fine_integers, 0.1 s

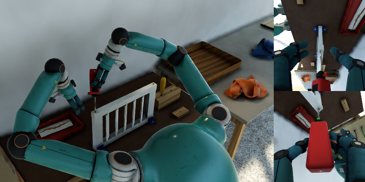R 488 88 1179, 21 37 -90, -86 51 1, 36, tips 0 -26 144, 12 26 146, -12 26 146. L 472 199 1098, 4 -31 -95, 100 8 1, 48, tips 0 33 145, 12 -32 146, -12 -32 146. Base. Camera -460 610 1935, 63 -50 -60, -59 -81 6
48815,8807,117866,-13603,23801,3155,3562,0,-2646,14427,1151,2621,14640,-1152,2630,14605,47163,19867,109759,19580,21215,-2973,4812,0,3315,14549,1152,-3218,14637,-1151,-3196,14629,0,0,0

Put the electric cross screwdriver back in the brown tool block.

48816,8806,117966,-13575,23812,3150,2093,0,51,13375,1151,265,13849,-1151,339,13814,47141,19861,109663,19583,21220,-2983,4849,0,3394,14538,1152,-3258,14609,-1152,-3229,14634,-19,10,0
